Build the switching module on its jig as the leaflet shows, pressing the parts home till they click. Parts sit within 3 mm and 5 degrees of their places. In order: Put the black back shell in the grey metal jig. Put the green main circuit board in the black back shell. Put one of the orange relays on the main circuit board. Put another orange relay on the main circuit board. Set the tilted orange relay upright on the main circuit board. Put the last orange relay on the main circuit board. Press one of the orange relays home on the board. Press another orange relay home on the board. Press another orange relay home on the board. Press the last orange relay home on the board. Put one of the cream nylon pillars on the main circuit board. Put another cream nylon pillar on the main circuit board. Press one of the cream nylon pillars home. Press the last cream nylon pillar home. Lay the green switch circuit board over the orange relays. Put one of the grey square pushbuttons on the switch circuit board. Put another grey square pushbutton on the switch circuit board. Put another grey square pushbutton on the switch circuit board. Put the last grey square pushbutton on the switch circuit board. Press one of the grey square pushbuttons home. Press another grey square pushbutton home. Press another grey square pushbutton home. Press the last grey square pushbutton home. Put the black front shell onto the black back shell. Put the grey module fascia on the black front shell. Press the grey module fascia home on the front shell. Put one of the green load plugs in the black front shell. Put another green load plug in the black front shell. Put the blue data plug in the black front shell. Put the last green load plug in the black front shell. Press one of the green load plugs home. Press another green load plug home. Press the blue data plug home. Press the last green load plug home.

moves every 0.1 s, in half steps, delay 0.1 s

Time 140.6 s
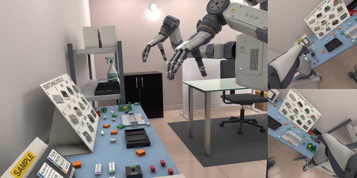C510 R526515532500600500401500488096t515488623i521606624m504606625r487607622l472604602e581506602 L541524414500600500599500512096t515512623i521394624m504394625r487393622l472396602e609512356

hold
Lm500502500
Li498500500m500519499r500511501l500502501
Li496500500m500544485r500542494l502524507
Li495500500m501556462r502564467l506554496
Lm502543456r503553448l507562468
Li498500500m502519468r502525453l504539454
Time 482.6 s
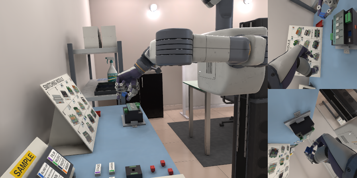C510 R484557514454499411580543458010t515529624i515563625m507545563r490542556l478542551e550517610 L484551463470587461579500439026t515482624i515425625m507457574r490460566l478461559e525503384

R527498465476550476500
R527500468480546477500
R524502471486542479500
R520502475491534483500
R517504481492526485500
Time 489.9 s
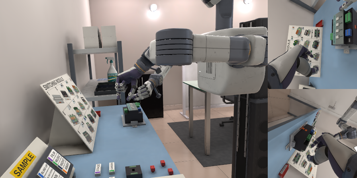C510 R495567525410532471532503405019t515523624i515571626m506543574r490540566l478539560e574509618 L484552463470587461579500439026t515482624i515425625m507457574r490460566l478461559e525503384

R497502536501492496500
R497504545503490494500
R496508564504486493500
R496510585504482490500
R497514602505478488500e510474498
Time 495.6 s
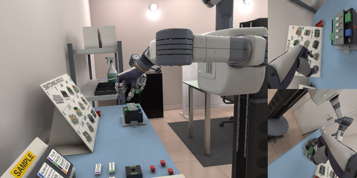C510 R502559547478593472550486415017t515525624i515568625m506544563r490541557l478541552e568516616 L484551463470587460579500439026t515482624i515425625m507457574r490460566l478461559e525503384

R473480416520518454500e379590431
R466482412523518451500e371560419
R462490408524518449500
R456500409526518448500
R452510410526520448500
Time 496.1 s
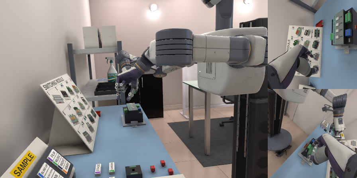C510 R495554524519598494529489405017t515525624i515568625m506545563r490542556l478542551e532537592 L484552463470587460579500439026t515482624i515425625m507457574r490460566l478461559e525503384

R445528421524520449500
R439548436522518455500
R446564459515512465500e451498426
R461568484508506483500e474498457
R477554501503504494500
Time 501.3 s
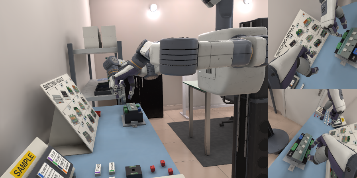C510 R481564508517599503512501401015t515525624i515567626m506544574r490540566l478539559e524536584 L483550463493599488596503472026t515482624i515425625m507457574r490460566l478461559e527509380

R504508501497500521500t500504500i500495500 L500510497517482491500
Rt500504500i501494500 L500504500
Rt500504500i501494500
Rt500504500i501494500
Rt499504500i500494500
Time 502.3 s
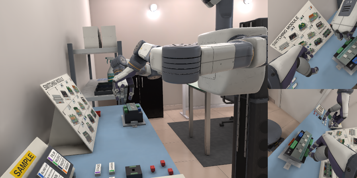C510 R482566508500600500513500401000t515537624i517551625m506544574r490540566l478539559e529537589 L483551463500600500599500486026t515482624i515425625m507457574r490460566l478461559e528512378

Rt500505500
Rt501505499i501496499r500500499
R500502500t501505498i501494498m500500497r500500497l501500498
R499510499t501505498
R499518499m500500497r500500497l501500497
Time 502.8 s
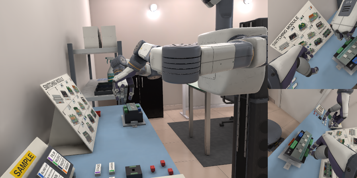C510 R482566508500600500513500401000t515540625i517552626m506544573r490540565l479539559e529537589 L483551463500600500599500486026t515482624i515425625m507457574r490460566l478461559e528512378

R500520500m500500497r500500497
R501520501r500501498l500501498
R500520503500502500500m500500498
R500522503i501496499r500501499
R501522501
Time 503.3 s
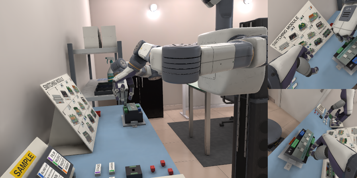C510 R481571508500600500512500401000t515540625i517551625m506544569r490541561l479540555e530539589 L484551463500600500599500486026t515482624i515425625m507457574r490460566l478461559e528512378

R503526503t500506498i501494498m500500499
R503530503r499500499l500500499
R500532503t501507498i501494498m500500498
Rr500501498
hold
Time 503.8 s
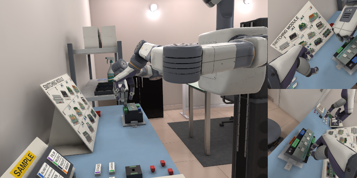C510 R482571508498600500511500401000t515540624i517551626m507544567r490541560l479541554e530539590 L484551463500600500599500486026t515482624i515425625m507457574r490460566l478461559e528512378

hold
R501526501
R500512500
R499500499
R500486497
R501476484
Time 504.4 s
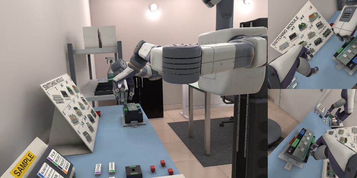C510 R481571508500600501512501401000t515540624i517551626m507544566r490542559l478540554e530538589 L483552463500600500599500486026t515482624i515425625m507457574r490460566l478461559e528512378

R505472459l500500499
R507482436
R508498426
R506510440
R504518469
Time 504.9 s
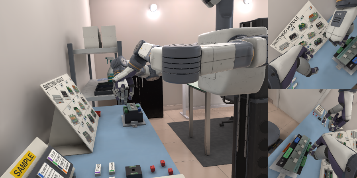C510 R483567495500600500512500401000t515540624i517551626m507544566r490542559l478540553e523539581 L483551463500600500599500486026t515482624i515425625m507457574r490460566l478461559e528512378

R501520493t500505498i500495498
R500522503m500500501r500499501l501500501
R500520503
R502522504t501504499i501496499
R502526504t501506498i501494498
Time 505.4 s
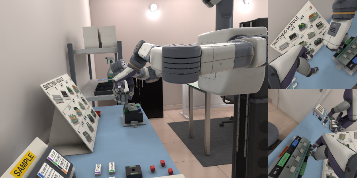C510 R483571493499600500512500401000t514540624i517551625m506544567r490541560l479540554e524541581 L484551463500600500599500486026t515482624i515425625m507457574r490460566l478461559e528512378

R502530504
R500530503t501507499m500500499
Rr499501499
R499532504
R500532503t501506498i501493498 L494502500
R499526501l500500499
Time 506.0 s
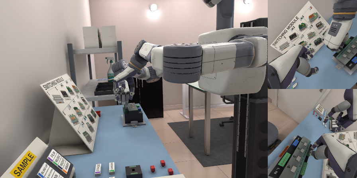C510 R484571493498600500512500401000t514541625i517552626m507544566r490542559l479540554e524541581 L484551463500600500599500486026t515482624i515425625m507457574r490460566l478461559e528512378

R499512499
R497498497
R499486499
R499474499
R501470499
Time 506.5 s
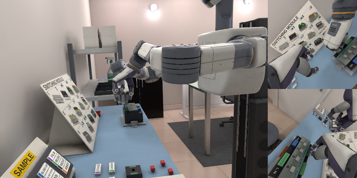C510 R483570493500600501512501401000t514540624i517551625m507544566r490542559l478540553e523541580 L483552463500600500599500486026t515482624i515425625m507457574r490460566l478461559e528512378

R516474501
R547482505
R571492508
R583504510
R568512508t501505499i501495499r500500501l501500501
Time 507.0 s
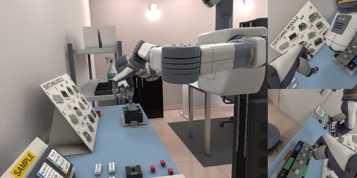C510 R492564494499600500512500401000t514540624i517551625m507544566r490542559l478540553e526539584 L483551463500600500599500486026t515482624i515425625m507457574r490460566l478461559e528512378

R534516504m500500501
R508518500t501504499i501497499r500499501
R499520499t501503499i500500499m500500503r500499502l500499502
R500520500i500501500m500500504r500499503l500499503
R501520501m500500505r500499504l500499504
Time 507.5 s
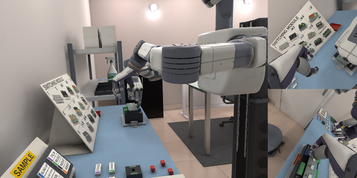C510 R500569495500600500512500401000t514539625i517550625m507544568r490541561l479540555e530540589 L483551463500600500599500486026t515482624i515425625m507457574r490460566l478461559e528512378

R502522504t501503499i500502500r500499504
R502522504m500500503
R500526503t500504499i500501500l501500501
R500530503t501504499
R500530503t501505499i500498499
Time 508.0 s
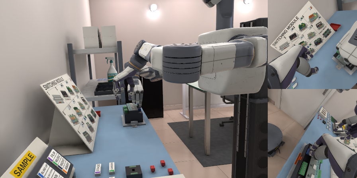C510 R501571495499600500512500401000t514540624i517550625m506544574r490540565l479539559e532541590 L484551463500600500599500486026t515482624i515425625m507457574r490460566l478461559e528512378

Rm500500499
R499532501r500500499
hold
R497526500
R497512497
R496498496
R497486497t502504500i500499500r500500501
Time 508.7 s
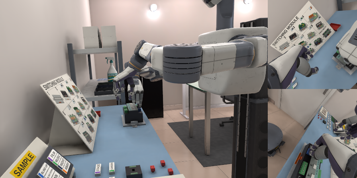C510 R501571495499600501512501401000t514540625i517550625m507544573r490540565l479539559e531541589 L484551463500600500599500486026t515482624i515425625m507457574r490460566l478461559e528513378

R498476511t501504499m500500501
R496472540t501504499i500501500
R495482563t502508498i501494498m499500500r500500499l500500499
R492498571t501508498i501493498m500500497r500501498l500500498
R494512560t501504499i500499500
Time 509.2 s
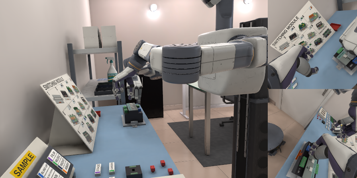C510 R500566504499600500512500401000t514540625i517550625m506544573r490540565l479539559e536537596 L483551463500600500599500486026t515482624i515425625m507457574r490460566l478461559e528512378

R496518531m500500499l500501500
R498520509t501505498i500497499m500500501r500500501l500500501
R499522501t501506498m500500501r500499500l501500500
R501522501i501495498m500500499r500500499l500500499
R503522503i501496499
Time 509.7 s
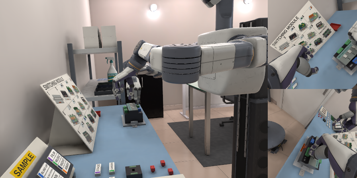C510 R499571510500600500512500401000t514540625i517551626m506544572r490540564l479539558e540537599 L483551463500600500599500486026t515482624i515425625m507457574r490460566l478461559e528512378

R503526503t502505498i501497499
Rt502502499i500501500m500500501
Rt503506499i501496499m500500501
Rt502505499i500497499
Rt502506499i500496499m500500499
R501526501i500495498r500500499l501500499
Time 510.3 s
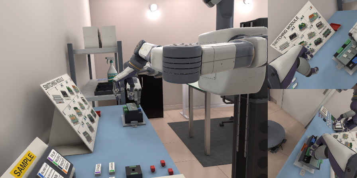C510 R499571510499600500512500401000t513541624i517551626m506544571r490541563l478540557e540537599 L484551463500600500599500486026t515482624i515425625m507457574r490460566l478461559e528512378

R500528503t503506499
R500532503t503508498i501494498m500500498r500500498
Ri501493498m500500497r500501498l500501498
Rr500501498
hold
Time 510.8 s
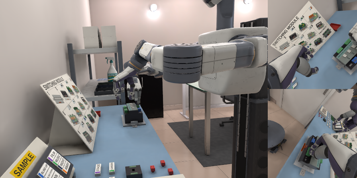C510 R499571510498600500512500401000t512542624i517551626m506544568r490541560l478541554e540537599 L484551463500600500599500486026t515482624i515425625m507457574r490460566l478461559e528512378

R499526501t503506498i501494498
R499512499
R497500497
R497486497t503505499i501496499m500500502r500500501l500499501
R499474499t502504499i500498499m500500503r500499503l501499502
R501468499m500500504l501499503
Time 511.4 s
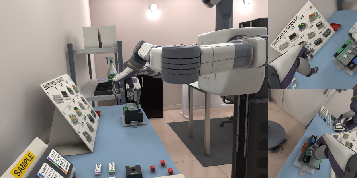C510 R498569510500600500512500401000t513540625i517550625m506543568r490541560l478540555e539536598 L483552463500600500599500486026t515482624i515425625m507457574r490460566l478461559e528512378

R501476499t502506499i500496499
R499488499t502503499i500501500m500500502r500500502l500500502
Ri500501500m500500502r500500502
R500500500t502508498i501494498m500500501r500500501
Rt502507498m500500498r500500498l500500499
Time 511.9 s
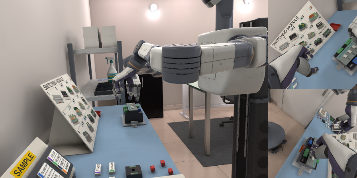C510 R498565510500600500512500401000t513541625i517552626m506543572r490541564l479539558e538535598 L483551463500600500599500486026t515482624i515425625m507457574r490460566l478461559e528512378

R503490503t502504499i501495499
R505468507t502494500i500505500m500500499r499500500l501500500
R509446517t502482500i499518500m500500503r500500502l500500502
R516438530t501479500i498522500r500500502
R525440544r500500502
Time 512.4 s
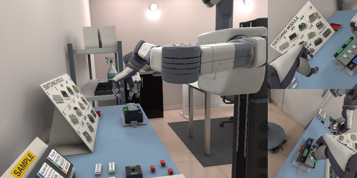C510 R500557512499600500512500401005t515532625i516560627m506543573r490540564l479539558e539531601 L483551463500600500599500486026t515482624i515425625m507457574r490460566l478461559e528512378

R531442552i499510499
R532446556
R532450556r500500501
R529456551
R525460544
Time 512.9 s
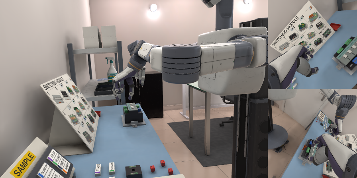C510 R508543526499600500512500401025t515519625i515574626m506543574r490540566l478539559e551521610 L483551463500600500599500486026t515482624i515425625m507457574r490460566l478461559e528512378

R519468533
R509484517
hold
hold
hold
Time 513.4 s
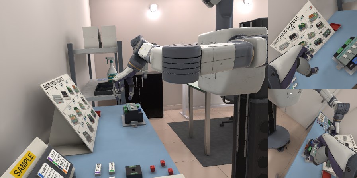C510 R511538532499600500512500401025t515519625i515574626m506543574r490540566l478539559e555518612 L483551463500600500599500486026t515482624i515425625m507457574r490460566l478461559e528512378

hold
hold
hold
hold
hold
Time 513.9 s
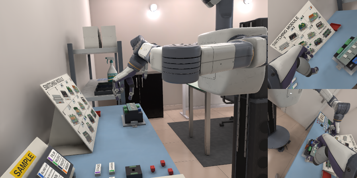C510 R511538532500600500512500401025t515519625i515574626m506543574r490540566l478539559e555518612 L483551463500600500599500486026t515482624i515425625m507457574r490460566l478461559e528512378

hold
hold
hold
hold
hold
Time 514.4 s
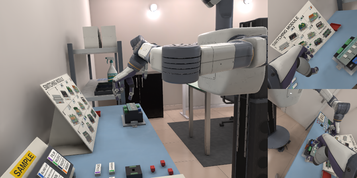C510 R511538532500600500512500401025t515519625i515574626m506543574r490540566l478539559e555518612 L483551463500600500599500486026t515482624i515425625m507457574r490460566l478461559e528512378

done
